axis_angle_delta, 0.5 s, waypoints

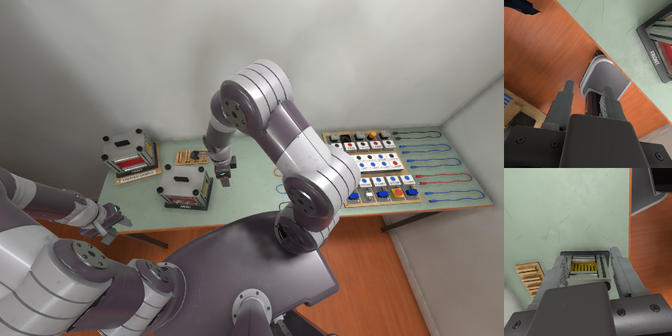R 353 -67 226, 0 1 -100, -95 31 0, 60. L 314 324 217, 1 0 -100, 25 -97 0, 39. Base. Camera 3 -25 883, 45 -20 -87, -39 -92 0

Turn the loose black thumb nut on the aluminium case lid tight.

done
